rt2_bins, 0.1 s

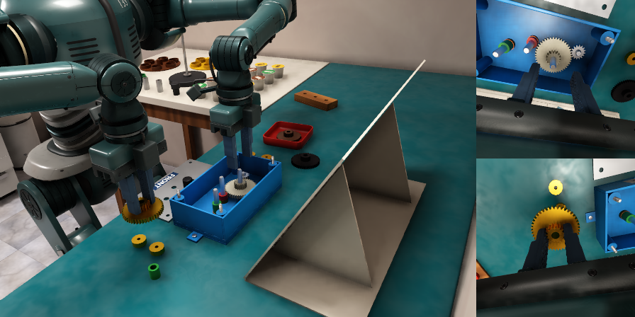R 362 -196 121, -1 0 -100, 0 100 0, 23. L 406 35 99, 0 0 -100, 1 100 0, 45. Base. Camera 806 -548 487, -50 72 -49, 84 54 -7

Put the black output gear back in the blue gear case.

0 131 146 128 128 128 128 220 132 142 131 128 128 128 149 128 128 128
